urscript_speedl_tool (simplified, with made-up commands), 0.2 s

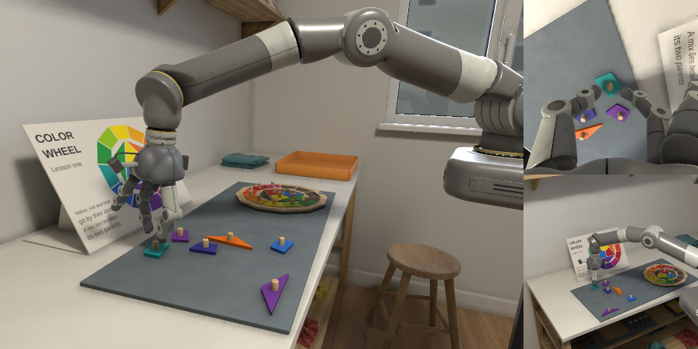R -213 274 662, -9 100 -3, -71 -4 70, 32, tips 0 -28 176, 30 125 157, 0 27 178, -30 124 157. Camera 341, 1 23 97, 100 -4 0

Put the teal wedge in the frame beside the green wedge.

speedl(in_tool([-0.008, 0.000, 0.046, 0.00, 0.00, 0.00]), a=5)
rq_move(218)
set_thumb([0.000, 0.028, 0.004])
set_index([0.000, 0.000, 0.000])
set_middle([0.000, -0.025, 0.000])
set_ring([0.000, 0.000, 0.000])
